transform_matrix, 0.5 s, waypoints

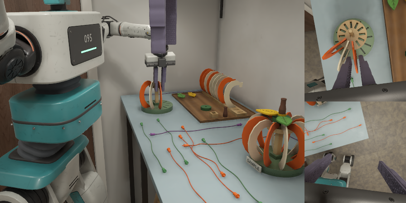R 396 -191 404, 0 0 -100, 0 -100 0, 128. L 252 499 124, -7 19 -98, 91 41 1, 20. Base. Camera 487 -731 459, -20 93 -30, 98 21 -2
right matrix: 1.000 0.000 0.000 0.396 0.000 -1.000 0.000 -0.191 0.000 0.000 -1.000 0.404; gripper: 0.128
left matrix: -0.400 0.914 -0.071 0.252 0.895 0.406 0.185 0.499 0.198 0.011 -0.980 0.124; gripper: 0.020
base: 0.000 0.000 0.000

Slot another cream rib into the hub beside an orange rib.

left matrix: -0.376 0.924 -0.064 0.258 0.905 0.382 0.187 0.490 0.198 0.012 -0.980 0.169
